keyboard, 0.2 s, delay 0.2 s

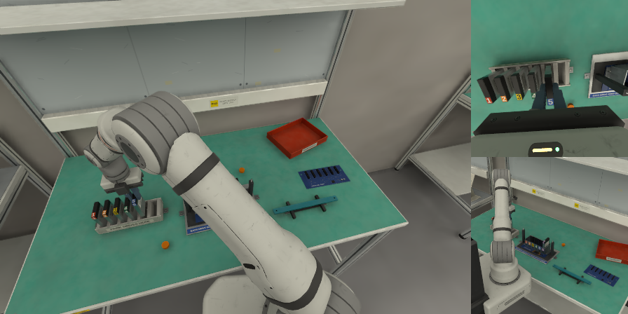R -350 648 420, 5 100 1, 97 -5 24, 13. Base. Camera 775, 0 73 68, 100 0 0

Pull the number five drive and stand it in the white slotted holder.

> a1 f7 x13
